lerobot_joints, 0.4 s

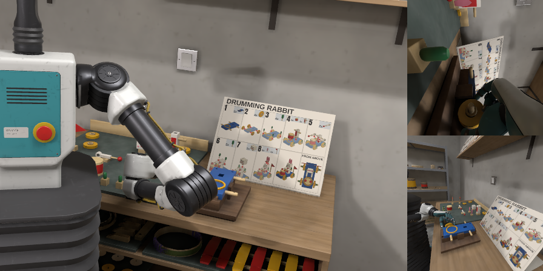R joints -49 33 129 -53 -90 58, 152 -483 69, -25 -77 -59, 79 -52 34, 40, tips 15 8 124, 15 85 126, 7 43 72, -10 41 62, -22 40 56. Torso joints 343. Base. Camera -1136 -70 690, 90 -29 -32, -28 -96 9
{"j1.pos": -49.3, "j2.pos": 33.2, "j3.pos": 128.5, "j4.pos": -53.4, "j5.pos": -89.9, "j6.pos": 57.5, "grip.pos": 42, "thumb_x.pos": 15.4, "thumb_y.pos": 8.4, "thumb_z.pos": 124.4, "index_x.pos": 15.4, "index_y.pos": 84.7, "index_z.pos": 125.6, "middle_x.pos": 6.6, "middle_y.pos": 43.0, "middle_z.pos": 72.5, "ring_x.pos": -10.0, "ring_y.pos": 41.1, "ring_z.pos": 62.2, "little_x.pos": -22.0, "little_y.pos": 39.6, "little_z.pos": 55.9, "t1.pos": 342.9, "forward.pos": 0.0, "left.pos": 0.0, "turn_left.pos": 0.0}

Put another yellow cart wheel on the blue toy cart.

{"j1.pos": -47.6, "j2.pos": 30.7, "j3.pos": 128.4, "j4.pos": -54.8, "j5.pos": -88.9, "j6.pos": 55.1, "grip.pos": 44, "thumb_x.pos": 15.4, "thumb_y.pos": 6.4, "thumb_z.pos": 124.4, "index_x.pos": 15.4, "index_y.pos": 86.7, "index_z.pos": 125.7, "middle_x.pos": 6.6, "middle_y.pos": 43.4, "middle_z.pos": 74.2, "ring_x.pos": -9.9, "ring_y.pos": 40.9, "ring_z.pos": 65.6, "little_x.pos": -21.3, "little_y.pos": 39.5, "little_z.pos": 59.5, "t1.pos": 342.9, "forward.pos": 0.0, "left.pos": 0.1, "turn_left.pos": 0.0}
